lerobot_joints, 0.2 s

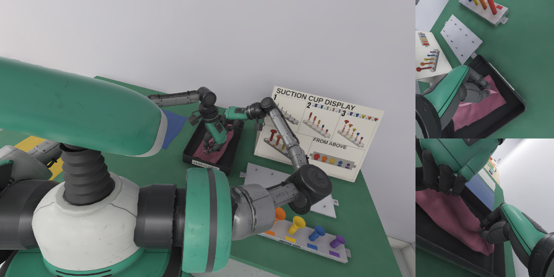R joints 76 72 -55 85 124 -69 -71, 566 -328 65, 21 19 -96, 28 93 24, 0, tips 15 37 124, 23 49 125, 5 47 126, -13 47 122, -28 49 109. L joints 112 -21 -91 51 112 -78 -48, 433 -245 63, 16 26 -95, 45 84 31, 0, tips 14 -40 125, 22 -52 126, 4 -52 126, -13 -47 122, -28 -49 109. Torso joints 161. Base. Camera -119 -159 619, 74 -11 -67, -4 -99 11
{"right_j1.pos": 75.5, "right_j2.pos": 71.8, "right_j3.pos": -54.8, "right_j4.pos": 84.6, "right_j5.pos": 124.4, "right_j6.pos": -69.0, "right_j7.pos": -71.3, "right_grip.pos": 0, "right_thumb_x.pos": 15.5, "right_thumb_y.pos": 37.0, "right_thumb_z.pos": 124.3, "right_index_x.pos": 22.7, "right_index_y.pos": 48.7, "right_index_z.pos": 125.2, "right_middle_x.pos": 4.6, "right_middle_y.pos": 47.5, "right_middle_z.pos": 125.6, "right_ring_x.pos": -12.7, "right_ring_y.pos": 46.6, "right_ring_z.pos": 121.8, "right_little_x.pos": -28.1, "right_little_y.pos": 49.3, "right_little_z.pos": 108.7, "left_j1.pos": 111.8, "left_j2.pos": -21.2, "left_j3.pos": -91.1, "left_j4.pos": 51.0, "left_j5.pos": 112.1, "left_j6.pos": -78.0, "left_j7.pos": -47.8, "left_grip.pos": 0, "left_thumb_x.pos": 13.8, "left_thumb_y.pos": -39.5, "left_thumb_z.pos": 125.2, "left_index_x.pos": 22.2, "left_index_y.pos": -52.2, "left_index_z.pos": 126.1, "left_middle_x.pos": 4.3, "left_middle_y.pos": -52.1, "left_middle_z.pos": 125.8, "left_ring_x.pos": -12.7, "left_ring_y.pos": -46.7, "left_ring_z.pos": 121.7, "left_little_x.pos": -28.0, "left_little_y.pos": -49.1, "left_little_z.pos": 109.3, "t1.pos": 161.3, "forward.pos": 0.0, "left.pos": 0.0, "turn_left.pos": 0.0}

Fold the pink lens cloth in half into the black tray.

{"right_j1.pos": 77.2, "right_j2.pos": 68.6, "right_j3.pos": -55.4, "right_j4.pos": 83.5, "right_j5.pos": 121.7, "right_j6.pos": -70.0, "right_j7.pos": -67.9, "right_grip.pos": 0, "right_thumb_x.pos": 17.2, "right_thumb_y.pos": 53.9, "right_thumb_z.pos": 118.0, "right_index_x.pos": 19.5, "right_index_y.pos": 38.9, "right_index_z.pos": 121.5, "right_middle_x.pos": 4.9, "right_middle_y.pos": 42.0, "right_middle_z.pos": 122.7, "right_ring_x.pos": -12.6, "right_ring_y.pos": 46.5, "right_ring_z.pos": 121.8, "right_little_x.pos": -27.9, "right_little_y.pos": 49.7, "right_little_z.pos": 108.7, "left_j1.pos": 110.8, "left_j2.pos": -17.4, "left_j3.pos": -90.3, "left_j4.pos": 54.4, "left_j5.pos": 112.2, "left_j6.pos": -77.3, "left_j7.pos": -47.9, "left_grip.pos": 0, "left_thumb_x.pos": 17.4, "left_thumb_y.pos": -61.0, "left_thumb_z.pos": 116.8, "left_index_x.pos": 20.3, "left_index_y.pos": -40.3, "left_index_z.pos": 121.3, "left_middle_x.pos": 4.7, "left_middle_y.pos": -46.7, "left_middle_z.pos": 123.4, "left_ring_x.pos": -12.7, "left_ring_y.pos": -47.2, "left_ring_z.pos": 121.6, "left_little_x.pos": -27.5, "left_little_y.pos": -49.4, "left_little_z.pos": 109.3, "t1.pos": 161.3, "forward.pos": 0.1, "left.pos": -0.1, "turn_left.pos": 0.0}
